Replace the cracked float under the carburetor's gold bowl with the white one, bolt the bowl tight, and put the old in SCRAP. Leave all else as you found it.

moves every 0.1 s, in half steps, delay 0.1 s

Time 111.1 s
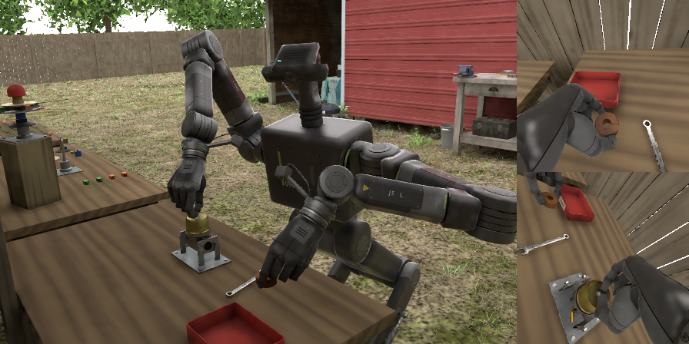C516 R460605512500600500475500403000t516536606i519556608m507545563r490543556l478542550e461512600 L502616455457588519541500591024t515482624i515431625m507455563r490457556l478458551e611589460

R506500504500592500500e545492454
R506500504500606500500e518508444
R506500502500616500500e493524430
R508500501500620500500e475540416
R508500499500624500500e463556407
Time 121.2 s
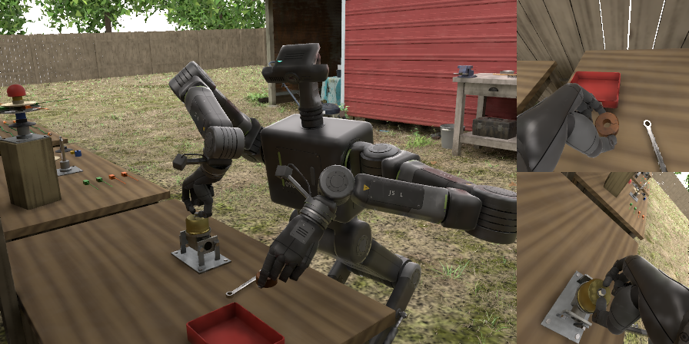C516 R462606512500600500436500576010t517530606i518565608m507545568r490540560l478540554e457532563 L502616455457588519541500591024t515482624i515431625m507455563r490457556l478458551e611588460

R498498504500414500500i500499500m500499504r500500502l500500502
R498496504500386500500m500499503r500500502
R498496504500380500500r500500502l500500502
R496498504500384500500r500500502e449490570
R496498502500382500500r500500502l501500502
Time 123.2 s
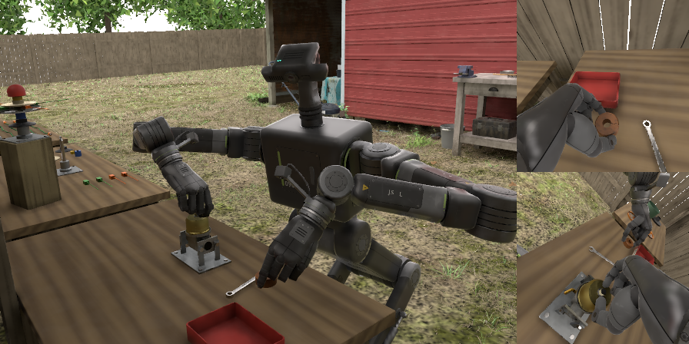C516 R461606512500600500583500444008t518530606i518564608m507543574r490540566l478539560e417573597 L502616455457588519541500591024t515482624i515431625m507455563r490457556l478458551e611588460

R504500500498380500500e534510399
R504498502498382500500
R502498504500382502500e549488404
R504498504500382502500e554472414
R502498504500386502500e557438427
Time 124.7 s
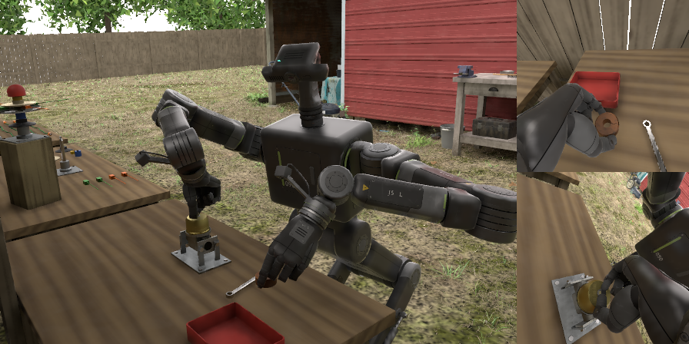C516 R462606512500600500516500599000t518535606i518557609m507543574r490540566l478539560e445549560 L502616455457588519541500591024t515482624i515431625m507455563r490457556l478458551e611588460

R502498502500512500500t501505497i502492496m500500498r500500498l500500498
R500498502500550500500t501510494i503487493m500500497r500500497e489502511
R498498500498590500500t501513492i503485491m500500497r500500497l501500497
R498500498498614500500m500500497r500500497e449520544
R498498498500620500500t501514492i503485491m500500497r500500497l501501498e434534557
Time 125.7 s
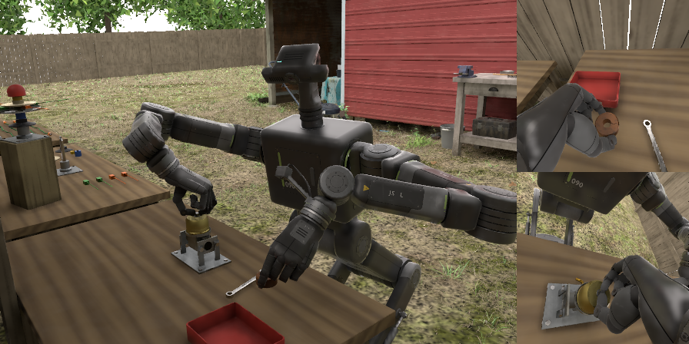C516 R462606511500600501600500507000t517536606i519556608m507543566r490540558l479540553e427558579 L502616455457588519541500591024t515482624i515431625m507455563r490457556l478458551e611589460

R496500504498620500500
R496500504498620500500e493454597
R496500506500618500500m500501499r500501499l500501499
R498500506498610500500e531412566
R498500506498602500500
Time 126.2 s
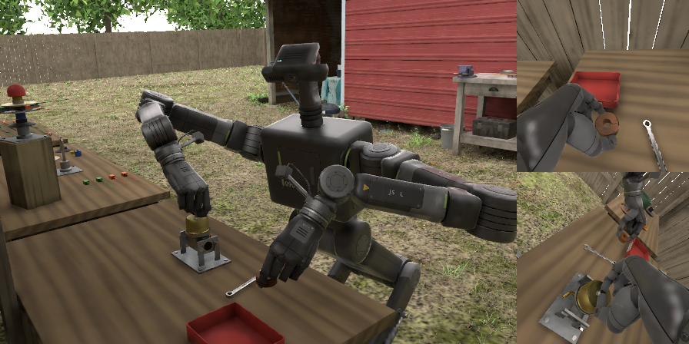C516 R461606511499600501563501422000t517536606i518556608m507544563r490541556l478541552e422552601 L502616455457588519541500591024t515482624i515431625m507455563r490457556l478458551e611588460

R501500508498596500500m500501500r499502499e574380522
R502500506500592500500e600368500
R502500506500588500500
R503500508500588500500
R503500508500588500500e631410458
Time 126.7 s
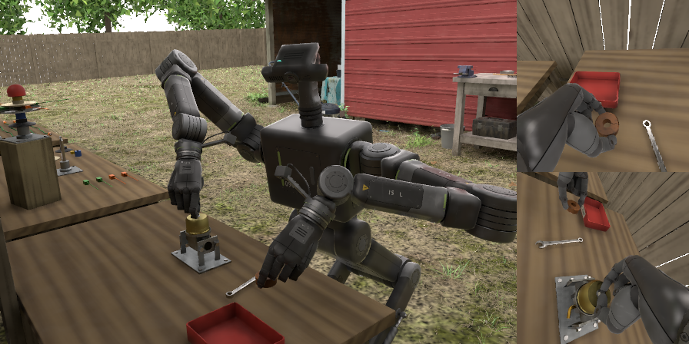C516 R461606512500600500492500400000t517536606i518556609m507545563r490543556l478542551e440525605 L502616455457588519541500591024t515482624i515431625m507455563r490457556l478458551e611588460

R503500508500594502500e589450453
R505500508502604502500e540488443
R504500506500612502500e507514429
R504500506500616500500e490532417
R506500506500618500500e477550406
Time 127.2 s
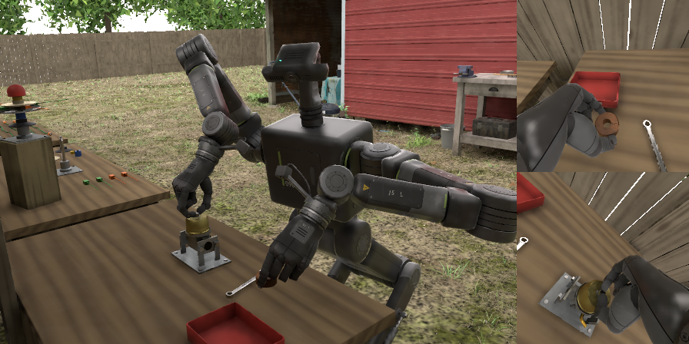C516 R461606513500600500421500439000t517536606i518556609m507545563r490543556l478542551e458515594 L502616455457588519541500591024t515482624i515431625m507455563r490457556l478458551e611588460

R506500504500618500500e470566400
R506500504500620500500e470576398
R506500502502618500500
R506500502502620500500
R506500500502620500500
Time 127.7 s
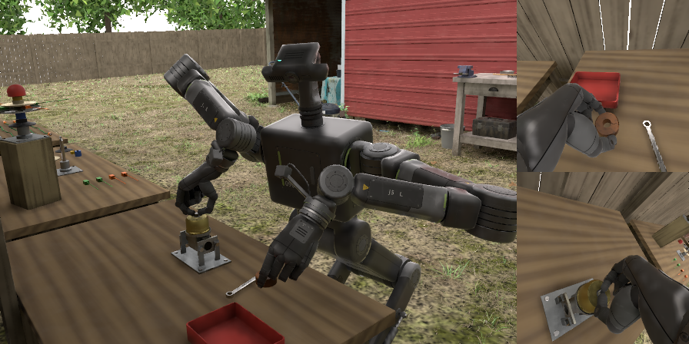C516 R461606513500600500405500530000t517536606i518556609m507545563r490543556l478542551e453528573 L502616455457588519541500591024t515482624i515431625m507455563r490457556l478458551e611588460

R506500500500602500500t502508496i502491495
R504500500500560500500t500501500i500499500
R502500500500524500500t500499500i500501500
Rt500497500i500501500
Rt500496501i500502500
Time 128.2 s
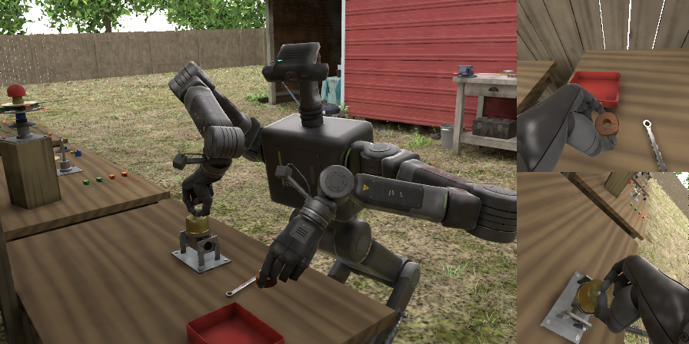C516 R462606513500600500435500576000t517536606i518557609m507545563r490543556l478542551e457532563 L502616455457588519541500591024t515482624i515431625m507455563r490457556l478458551e611588460

Rt500496500i500502499
Rt500495500i499507499m500499504r500499502l500499501
Rt500498500m500498507r500498506l501498505
R500498504i499503499m500498507r500499504l500499503
R500498504500480500500m499500506r500497504l501499505
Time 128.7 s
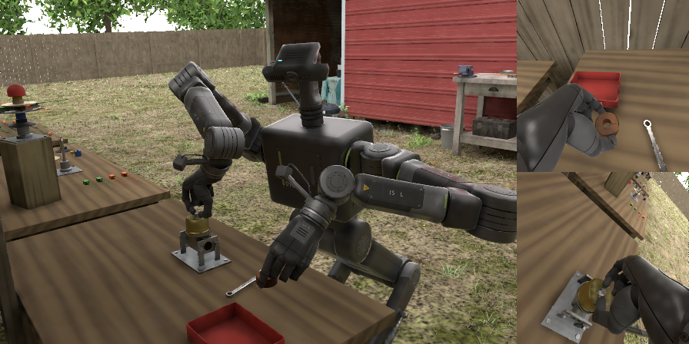C516 R462606512500600500435500576009t517530606i518565608m507543568r490542560l478540554e457533563 L502616455457588519541500591024t515482624i515431625m507455563r490457556l478458551e611588460

R498498504500440500500i500499500m499500504r500498504l501499504
R498498504500402500500e479478544
R498496506500384500500m500500502
R496496504500382500500r500500502l500500501
R496498504500382500500e446494574
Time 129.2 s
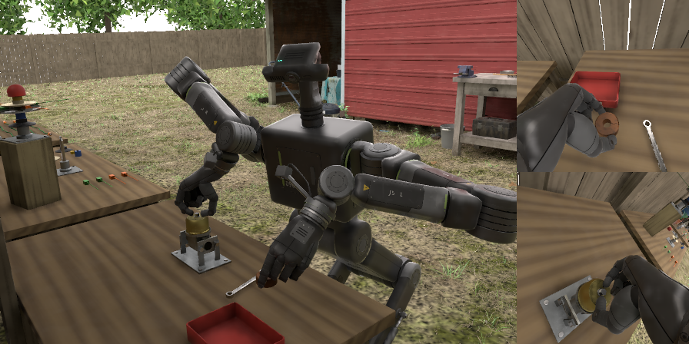C516 R462606513500600500403500524008t517531606i518564608m506543574r490540564l479539559e453529570 L502616455457588519541500591024t515482624i515431625m507455563r490457556l478458551e611588460

R496498502500384500500r500501502
R498498502498384500500
R498498500498384500500e425534590
R498498502500384500500
R498498500500384500500
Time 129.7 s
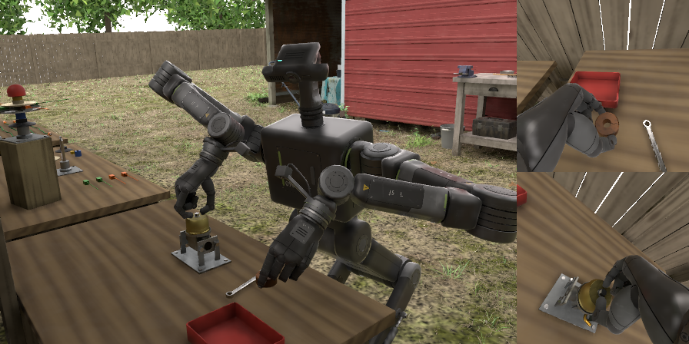C516 R461606512500600500424500435008t517531606i518564608m506543574r490540566l478539559e438532589 L502616455457588519541500591024t515482624i515431625m507455563r490457556l478458551e611588460

R498498500500390498500e438564577
R498500500500396498500
R498498500500400498500
R498498500498404500500e458584521
R500498498498402500500e454610500
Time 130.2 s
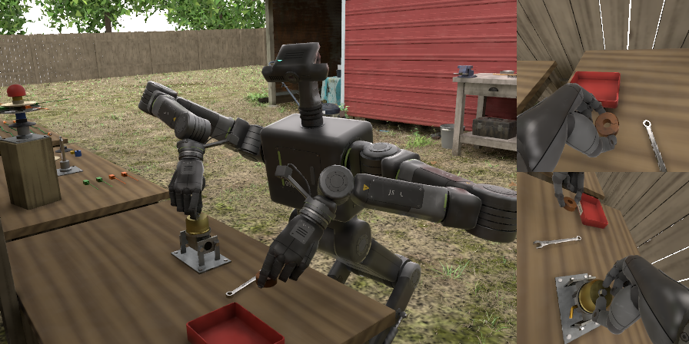C516 R461606512500600501501501400008t517531606i518564608m506543574r490540566l478539559e424546605 L502616455457588519541500591024t515482624i515431625m507455563r490457556l478458551e611588460

R500498500500400500500e462614477
R498498500500396500500
R500500502500390500500
R504500500500384500500
R506498500500382500500e515536411
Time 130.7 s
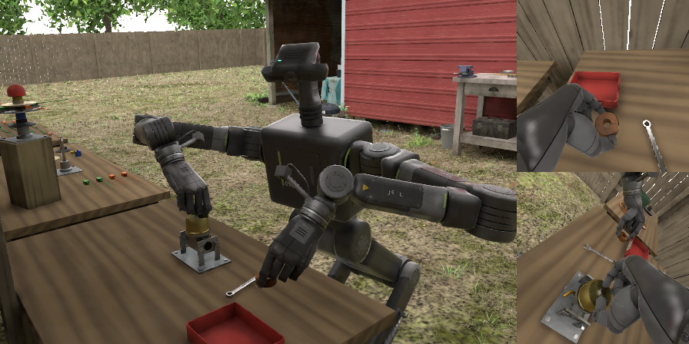C516 R461606512500600501569501427008t517531606i518564608m506543574r490540566l478539559e417568600 L502616455457588519541500591024t515482624i515431625m507455563r490457556l478458551e611588460

R504498500498382500500
R504498502498382500500e536510395
R504500504500380500500
R504498504500380500500e552496398
R502500504500382502500e556472413
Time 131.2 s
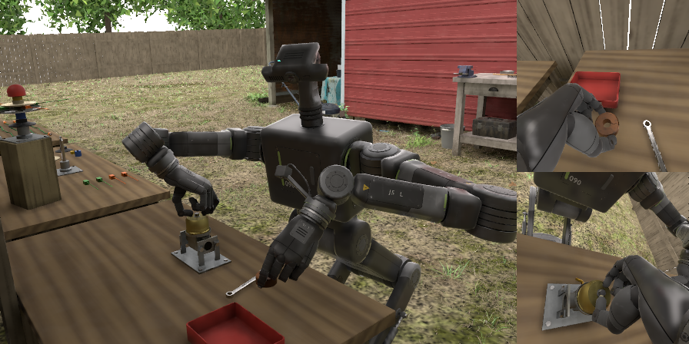C516 R462606511501600500597500524008t517531606i518564608m506543574r490540566l478539559e423574577 L502616455457588519541500591024t515482624i515431625m507455563r490457556l478458551e611588460

R502498504500384502500e561434429
R502498504500388502500e570394446
R502496506500386502500e583372457 Le502498500
R498496506500400502500t500504500i500495500e580388470
R498498506500434500500i501495500
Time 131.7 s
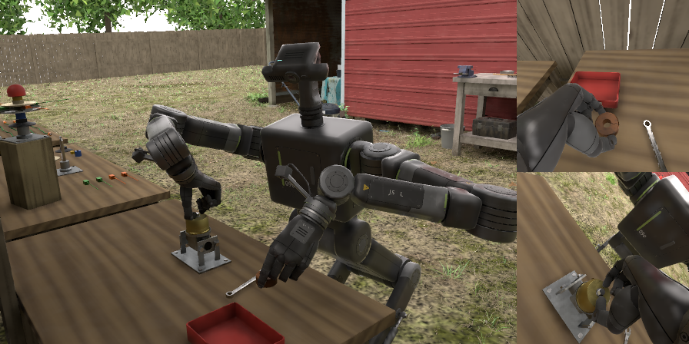C516 R463606512500600500539500592008t517531606i518564608m506543574r490540566l478539559e438558562 L502616455457588519541500591024t515482624i515431625m507455563r490457556l478458551e611588460

R498498504500472500500i501495500
R496500502t501502500i501494500
Rt500502500i500495500
hold
Rt500499499i500497498
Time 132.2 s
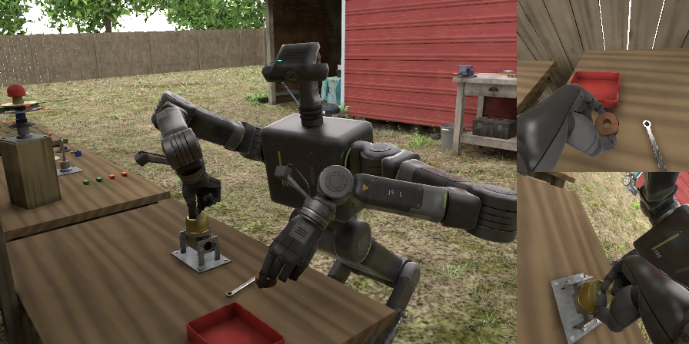C516 R462606512500600501519500598000t517535607i518557609m506543574r490540566l478539559e444550560 L502616455457588519541500591024t515482624i515431625m507455563r490457556l478458551e611588460

Rt501505496i502492495m500500498r500500498l501500499
R500500502498532500500t502512493i503486491m500500497r500500497l501500497e495496508
R500498500498574500500t502517490i504481487m500500497r500500497
R498498500500606500500m500500497r500500497l501500497
R498498500500616498500t502518489i504480486m500500497r500500497e440530551
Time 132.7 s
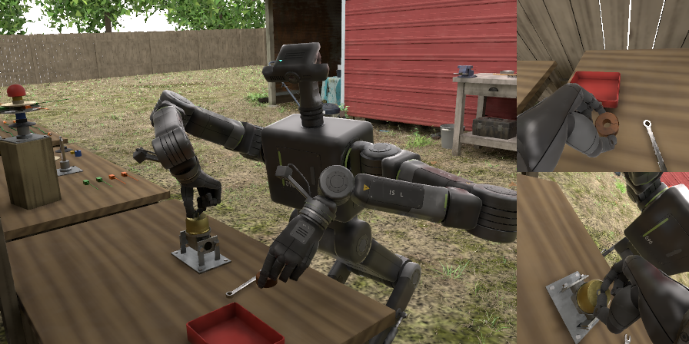C516 R462606512499600500546501589000t518536606i519556608m506543571r490540563l479539557e443550561 L502616455457588519541500591024t515482624i515431625m507455563r490457556l478458551e611588460

R496500500500616498500m500500497r500500497l500500498e433534563
R496500500500616498500m500500497r500500497l500500498e424546578
R496500502500616500500m500500497l500500498e430550586
R496500502500618500500m500500497r500501497l500501498
R496500502498618500500
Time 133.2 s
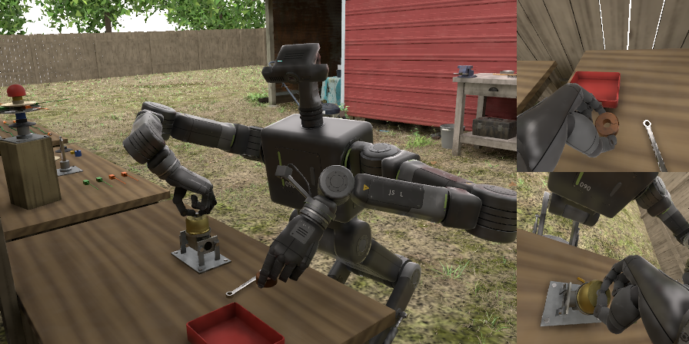C516 R462606511500600501599500515000t518536606i519556609m506543566r490540559l479539553e428558577 L502616455457588519541500591024t515482624i515431625m507455563r490457556l478458551e611588460

R496500504498616500500m500501498l500501499e476472602
R496500504498616500500r500501499l500501499
R496500504500616500500e509434588
R498500506500612500500
R498500506498608500500m500501499r499501499l500501499e552392552
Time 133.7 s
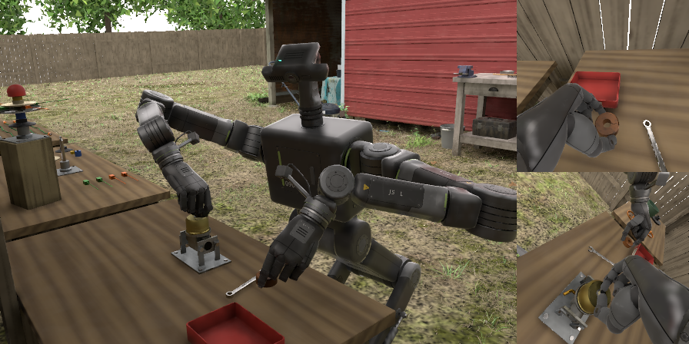C516 R461606511500600501570501428000t517536606i519556609m506544564r490541557l478541552e422552599 L502616455457588519541500591024t515482624i515431625m507455563r490457556l478458551e611588460

R500500506498604500500
R502500506500600500500e622350499
R502500506500594500500
R502500506500584502500
R503500508500574502500e653410456
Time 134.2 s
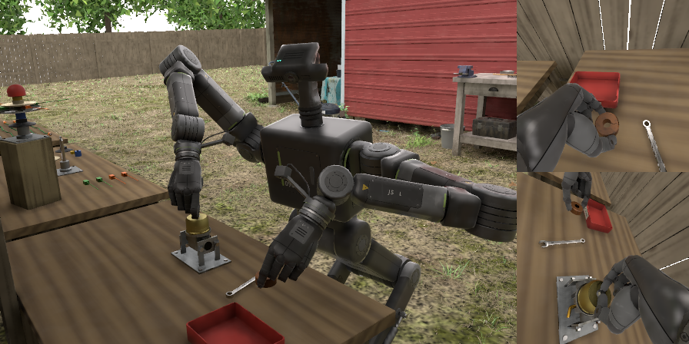C516 R461606512501600500495500400000t517536606i519556609m506545563r490542556l478542551e444522604 L502616455457588519541500591024t515482624i515431625m507455563r490457556l478458551e611588460

R503500508502572502500e617446459
R503500508502582500500e579474460
R503500508500594502500e553490454
R504500506500592502500e525504454
R504500506500580502500e502512454
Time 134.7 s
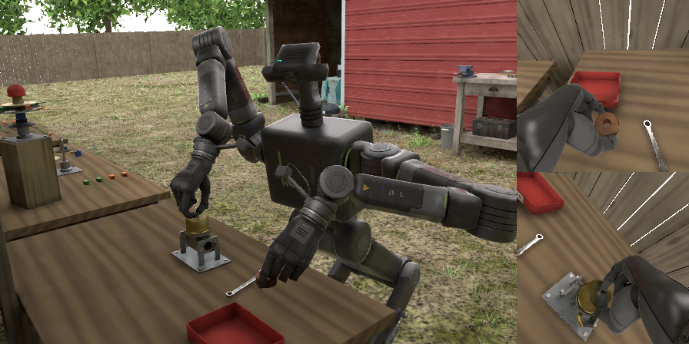C516 R461606512501600500434500425000t516536606i519556609m506545563r490542556l478542551e469509595 L502616455457588519541500591024t515482624i515431625m507455563r490457556l478458551e611588460

R504500506500568500500e493516456
R504500506502562500500e486520455
R504500504502560500500e484524453
R504500504502560500500e480528451
R506500504502562500500e478532450
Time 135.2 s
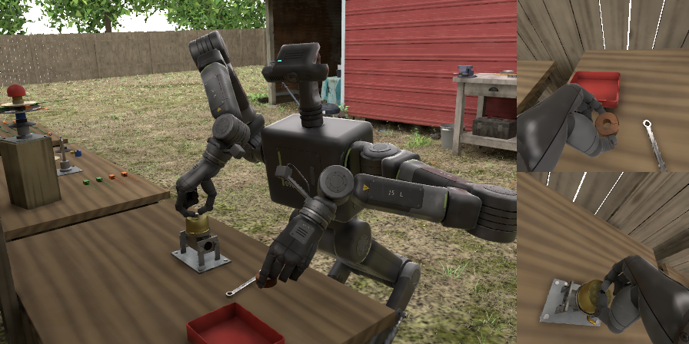C516 R461606513500600499406500465000t516536606i519556609m506545563r490542556l478542551e468513585 L502616455457588519541500591024t515482624i515431625m507455563r490457556l478458551e611588460

R506500504502562500500e476534450
R506500504502562500500e472538450
R506500504500560500500e470542450
R506500504500560500500e470546452
R506500504502560500500e478544454
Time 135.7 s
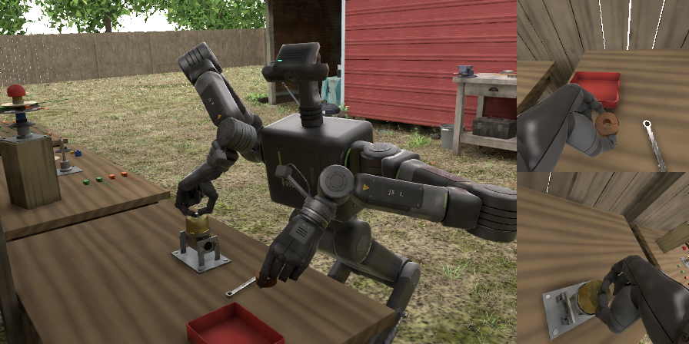C516 R461606513500600499402500519000t515536606i519557609m506545563r490542556l478542551e462520575 L502616455457588519541500591024t515482624i515431625m507455563r490457556l478458551e611588460

R506500504502562500500t506518489r500501499
R506500502502562500500e501530460
R504500502502546500500
R504500502502524498500
hold
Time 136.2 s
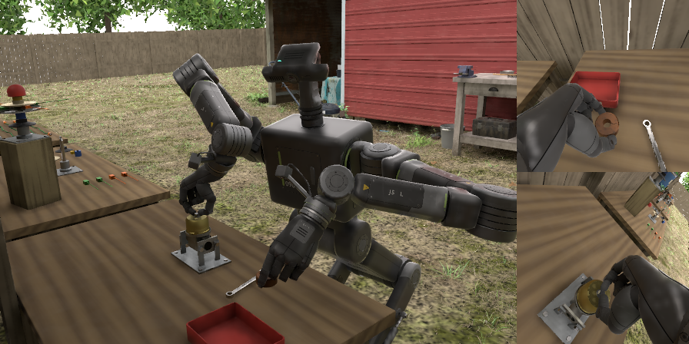C516 R462606513499600500419499559000t514536606i519556609m506545563r490543556l478542551e460528566 L502616456457588519541500591024t515482624i515431625m507455563r490457556l478458551e611588460

hold
Rt506517490i504482487
Rt503508496i502491495
Rt500499500i500500501
Ri500501500
Rt499498500i499502500
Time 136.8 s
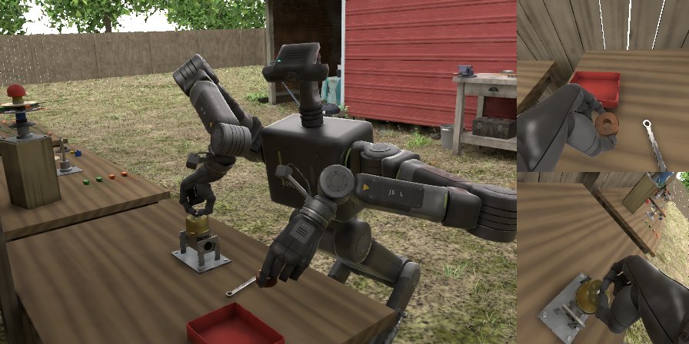C516 R462606513500600500420500560000t515536606i519556609m506545563r490543555l478542551e460528566 L502616455457588519541500591024t515482624i515431625m507455563r490457556l478458551e611588460

Rt500497500i500502499
Rt500495501i500503500
Rt501497500i499505499m500499505r500498504l501498503
Rt502499500i499505499m500498507r500499503l500499503
Rt502500500i499502499m500498508r500498506l501498506
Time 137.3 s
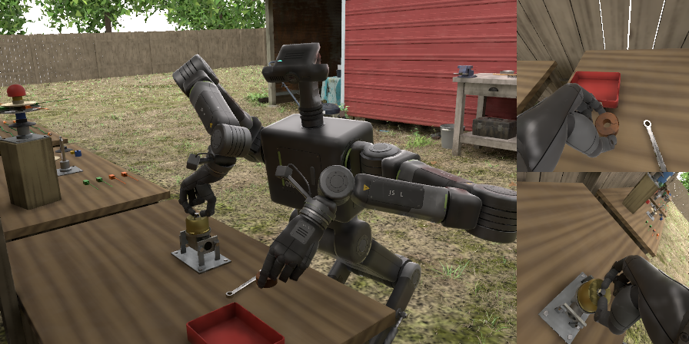C516 R462606513500600500420500560007t515531606i518562609m506545564r490542556l478541551e460528566 L502616455457588519541500591024t515482624i515431625m507455563r490457556l478458551e611588460

Rt502499500m500500506r500499504l500499504
R498490502 L500516502
R498480502t501498500i500501500m500500502r500500502l500500502 L500540502
R492476507500496500500t499493500i499506500m500500502r500500502 L500556504
R483484515500488500500t499491500i499510499r500500502l501500502 L500552504
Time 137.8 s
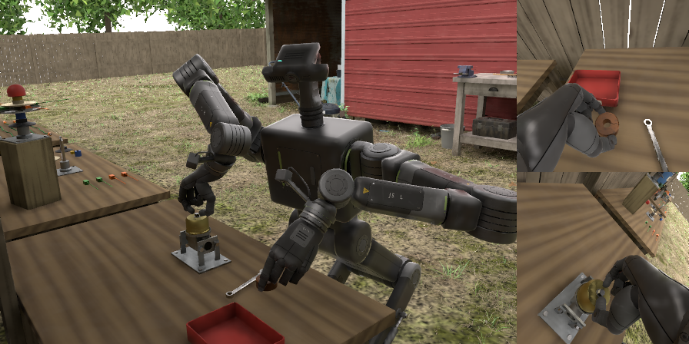C516 R462605513500600500420500560008t518530606i518564608m506543573r490540563l478540557e460528566 L502619455457588519541500591024t515482624i515431625m507455563r490457556l478458551e611589460

R464490527500478500500t499491501r500500502 L500538504
R445494540498466500500t500495500r500500502 L500528504t501489499i501510498
R428492552496460502500e426502584 L500516504t501495499i501504499
R414490561492458505500e412512605 L500506502t500501500i500499500
R403488568482458505500e412516633
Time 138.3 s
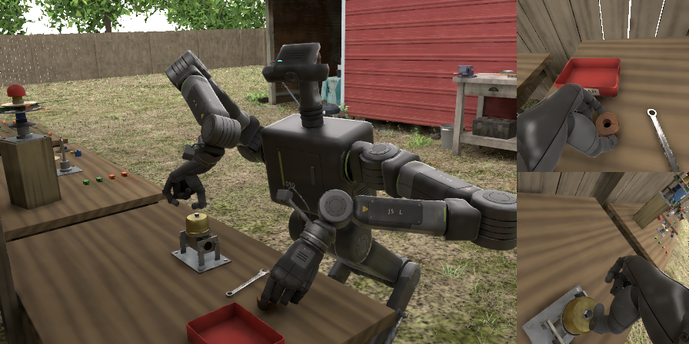C516 R454603518500600500411500546024t517520607i517574607m506543574r490540566l479540559e451526578 L502628456457588520541500591024t515482624i515431625m507455563r490457556l478458551e612592461

R397488574472456506500e408536664 Lt500502500i500499500
R400488576464456507500e410562687 Lt500502500i500498500
R402490576458458507500 Lt500504500i500496500
R409492569456458503500e443618703 L500480502t500506500i500490500m500501505r500502503l501502502
R419494562458458501500e465642691 L500458502t500503500m500502507r500502506l501503504
